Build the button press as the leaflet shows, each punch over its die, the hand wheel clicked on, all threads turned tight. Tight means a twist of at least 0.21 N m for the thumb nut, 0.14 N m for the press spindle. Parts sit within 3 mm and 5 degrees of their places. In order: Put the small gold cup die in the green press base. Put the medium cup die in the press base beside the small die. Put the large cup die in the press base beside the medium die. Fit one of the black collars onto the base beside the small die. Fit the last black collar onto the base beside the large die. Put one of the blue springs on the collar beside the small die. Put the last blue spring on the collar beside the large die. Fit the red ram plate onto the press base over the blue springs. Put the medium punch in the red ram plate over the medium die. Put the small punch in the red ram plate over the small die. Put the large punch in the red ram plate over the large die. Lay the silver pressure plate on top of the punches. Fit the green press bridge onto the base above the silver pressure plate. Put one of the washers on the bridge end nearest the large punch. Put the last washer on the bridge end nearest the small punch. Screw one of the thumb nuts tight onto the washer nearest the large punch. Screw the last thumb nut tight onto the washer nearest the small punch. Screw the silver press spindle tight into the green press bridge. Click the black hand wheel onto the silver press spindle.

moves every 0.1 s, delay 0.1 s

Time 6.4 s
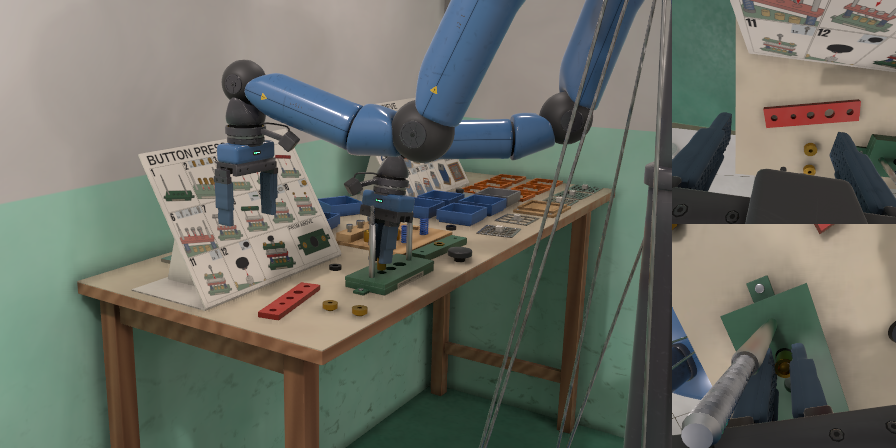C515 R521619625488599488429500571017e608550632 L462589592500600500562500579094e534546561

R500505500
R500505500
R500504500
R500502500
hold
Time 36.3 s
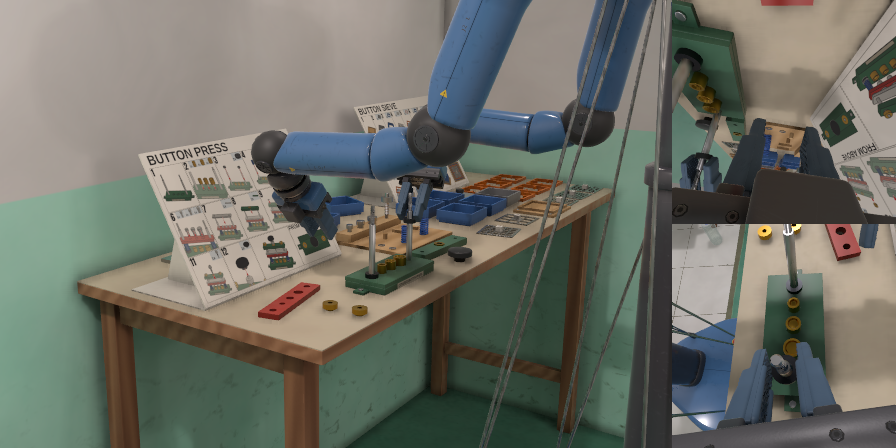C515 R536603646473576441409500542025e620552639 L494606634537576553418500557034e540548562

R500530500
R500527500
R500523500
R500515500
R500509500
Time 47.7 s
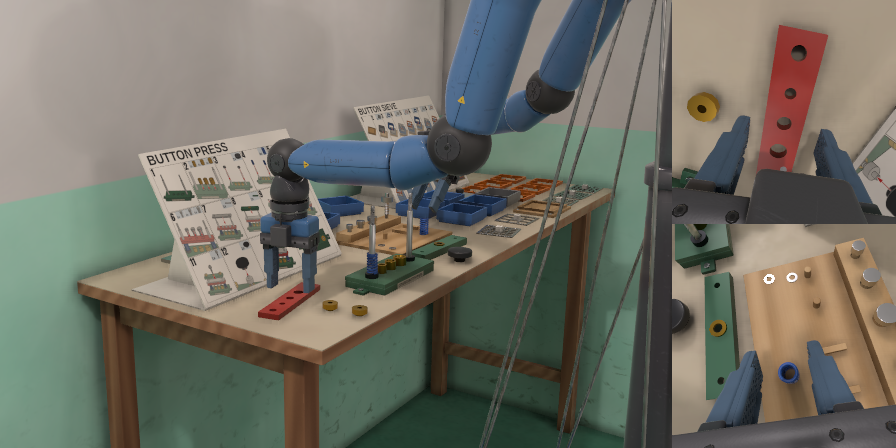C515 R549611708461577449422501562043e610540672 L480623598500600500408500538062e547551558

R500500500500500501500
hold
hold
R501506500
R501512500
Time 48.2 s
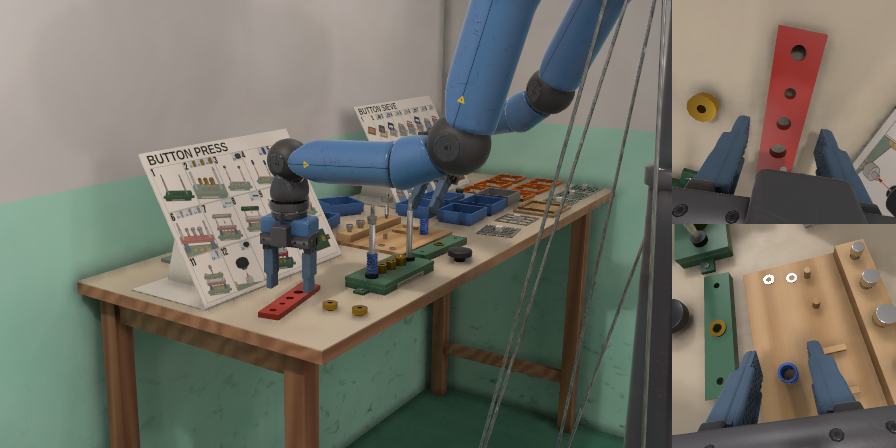C515 R549611708460576449422500562043e610540672 L480623598500600500408500538062e547550558

R501516500
R500517500
R500513500
R500508500501500499467
hold
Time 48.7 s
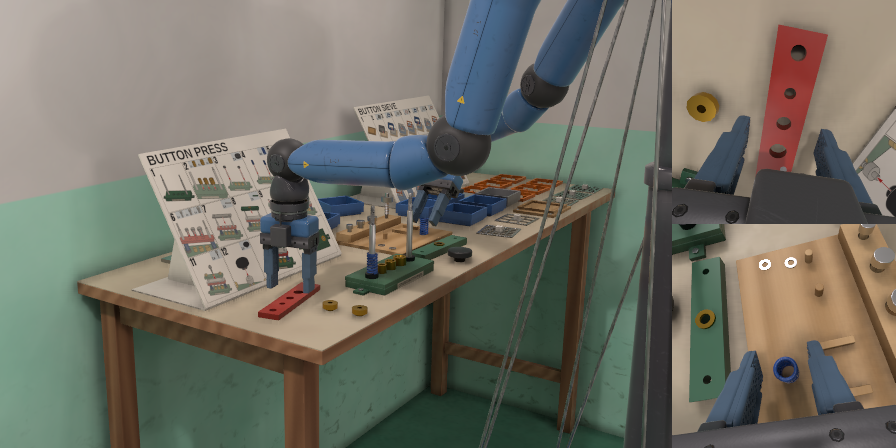C515 R550619708460576449422500562043e608537676 L480623598500600500408500538062e547550558

R500501500500500500500
R500500500
hold
hold
R500498500
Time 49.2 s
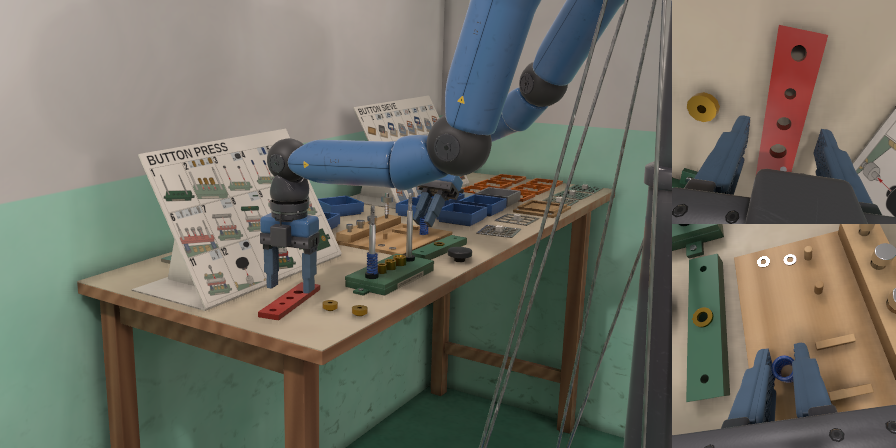C515 R550620708460577450422500562020e607537677 L480623598500600500408500538062e547550558

R500492498
R500485495
R497478483
R494471469500499500500
R491467459
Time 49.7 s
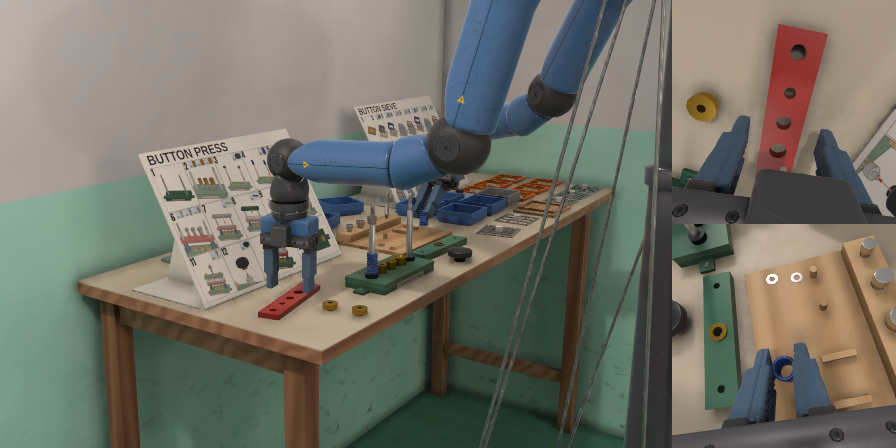C515 R549612703461577450422500562020e610542670 L480623598500600500408500538062e547550558

R490466453499498501500
R490466450
R489467450499498500500
R489467450499498500500
R489467450
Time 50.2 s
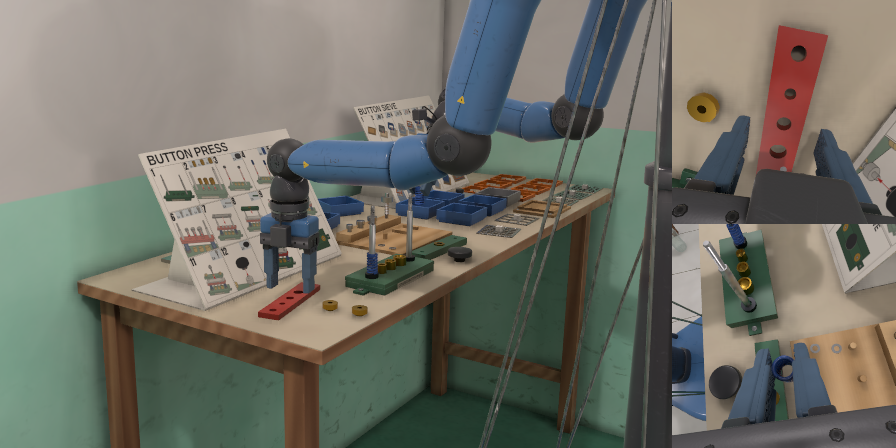C515 R543594678462578450420500560020e618550649 L480623598500600500408500538062e547550558

R489469450498498500500
R489473450
R489481456499499501500
R491490463499499501500
R493495474
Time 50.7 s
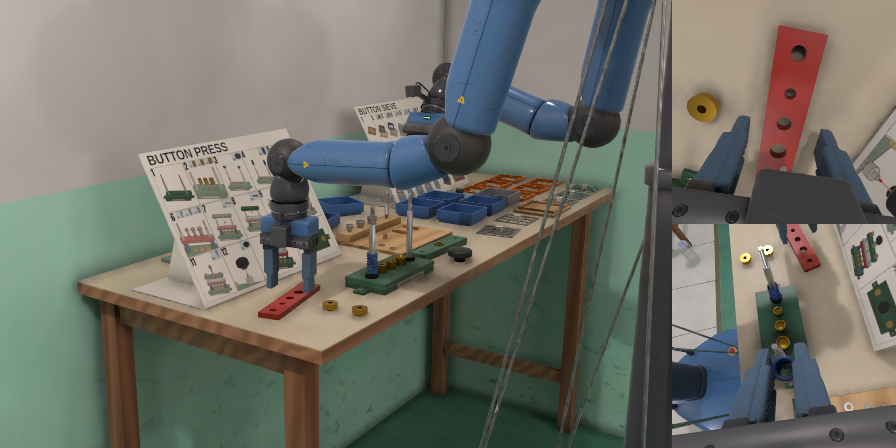C515 R537580652463577448419500558020e623552638 L480623598500600500408500538062e547550558

R496497484
R498499493
R499500498
hold
hold
R500504500
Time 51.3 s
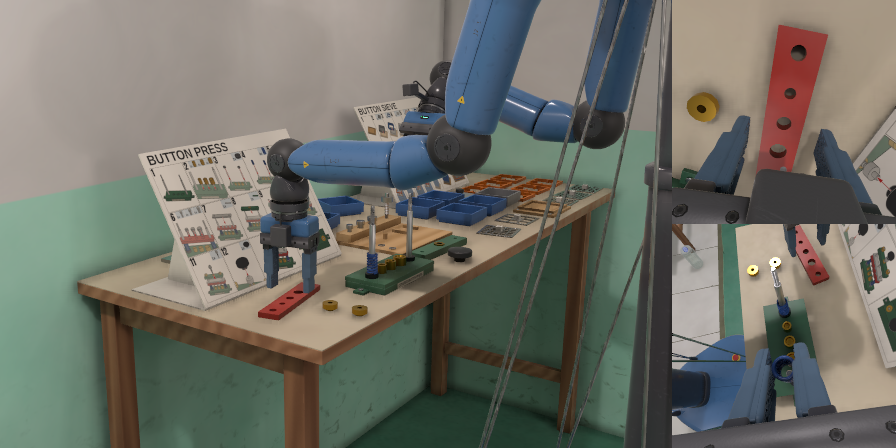C515 R536579646463576447418500558020e624553636 L480623598500600500408500538062e547550558

R501509500
R501513500
R500516500
R500519500
R501521500
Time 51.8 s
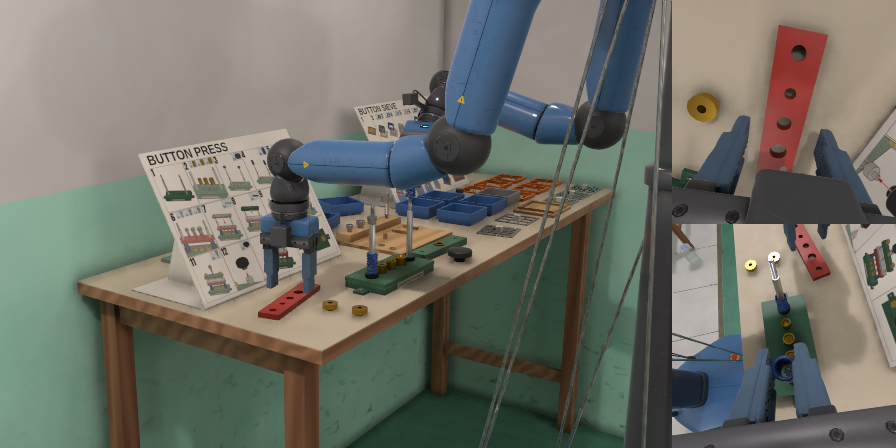C515 R536585646463576447418500558020e625553636 L480623598500600500408500538062e547550558

R501520500
R500520500501500500500
R500524500
R500527500
R500529500
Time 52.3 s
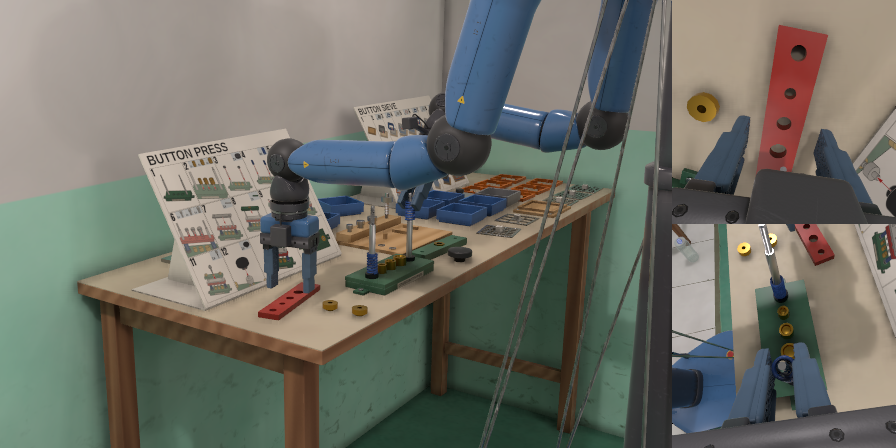C515 R536597646463577447418500557020e626553635 L480623598500600500408500538062e547550558

R500529500
R500526500
R501521500
R501514500
R500508500
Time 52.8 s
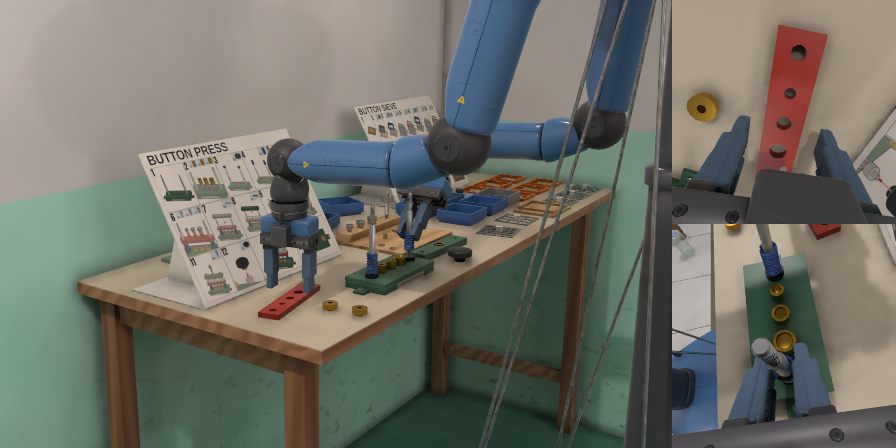C515 R536612646463577447418500557020e625553636 L480623598500600500408500538062e547550558

hold
hold
R501500500
hold
L500500500
L500504500
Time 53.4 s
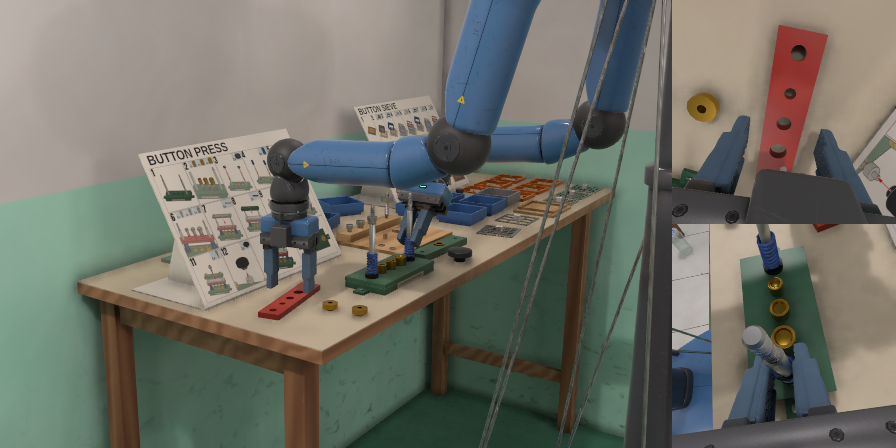C515 R536615646463577448418500557020e625553636 L480623598500600500408500538062e547550558

L500508499
L500511499
L500511499
L500509500
R500500500500500500510 L500505500500500500467
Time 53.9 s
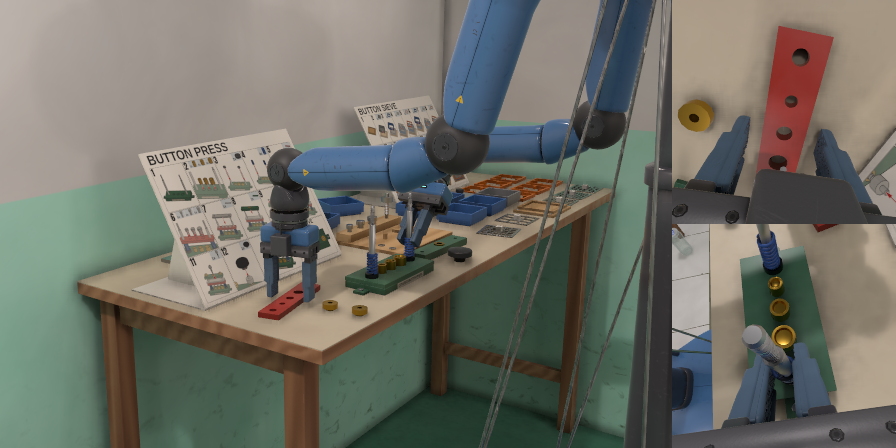C515 R536615646463577448418500558020e625553636 L480627597500600500408500538062e547550558

L500502500
hold
hold
hold
hold
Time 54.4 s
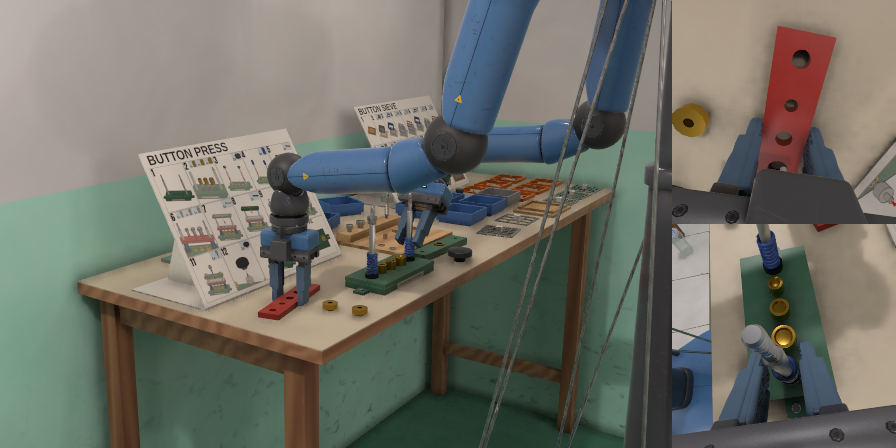C515 R536615646463577448418500558030e625553636 L480629597500600500408500538040e546550558

R500498501 L500498500
R502494504 L501492501
R506488508 L503484504
R511480513 L512473514501501501500
R513475518 L522464524500503500500
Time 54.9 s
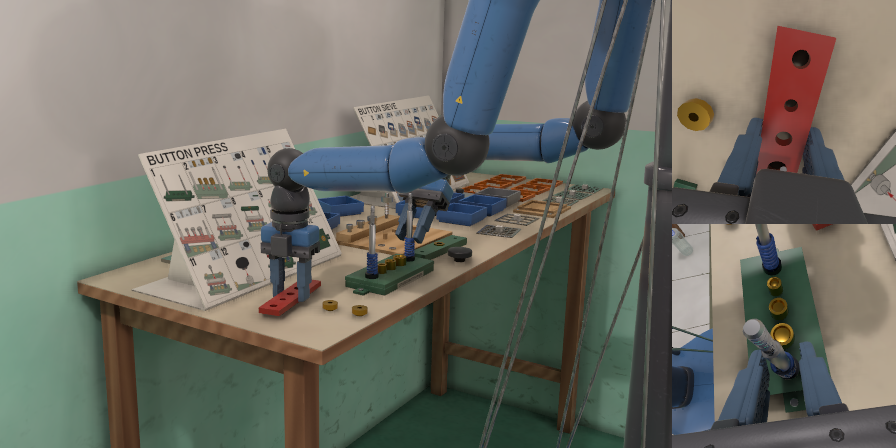C515 R537612648463577448418500558030e625553636 L480626598500600500408500538040e547550558

R511480523 L529461531500505500500
R506490527 L531462535500505500500
R501498538 L533463537500505499500
R499503549 L533464537500505499500
R499504554 L534465537500505500500
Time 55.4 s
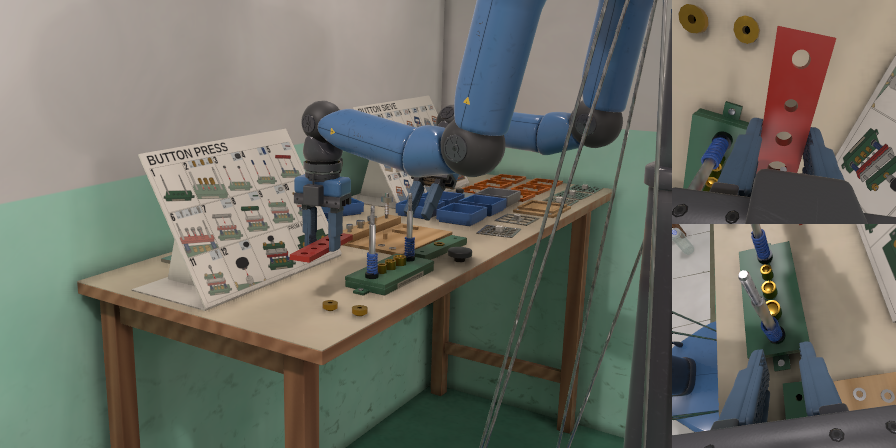C515 R541604662463577448418500558030e623552640 L496606615500600500411500545040e553551559

R500504553 L536465537500506500500
R501503545 L538466536500506500500
R501502535 L541470534501505499500
R501501524 L545479526501504499500
R500500514 L547487516500503500500
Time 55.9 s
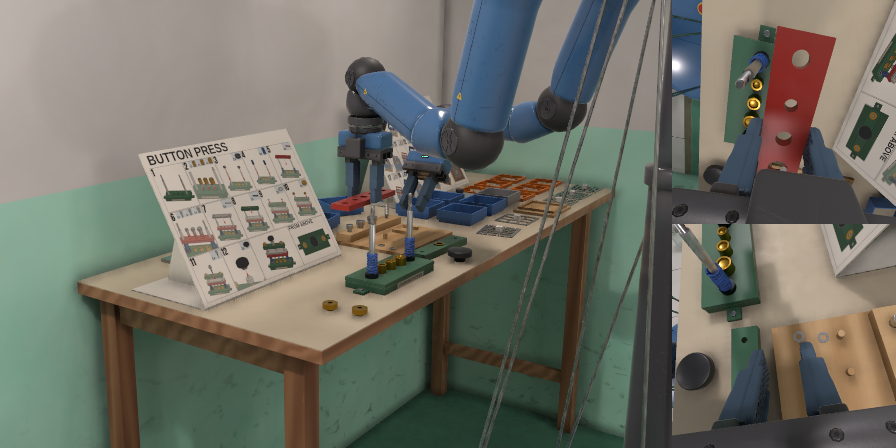C515 R541606689463576447418500557030e612547658 L516588635500600500416500554040e554550567

R500499506 L544494504500502500500
L537499496
L526501494
L516500495
L507499498
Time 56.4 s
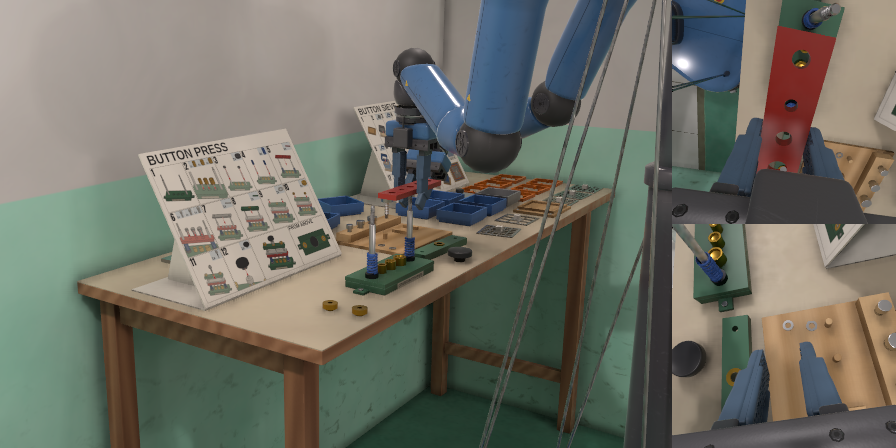C515 R541606693463577448418500557030e610545661 L537586638499600500418499557040e560551565

hold
hold
L493499498
L485499495
L478500492
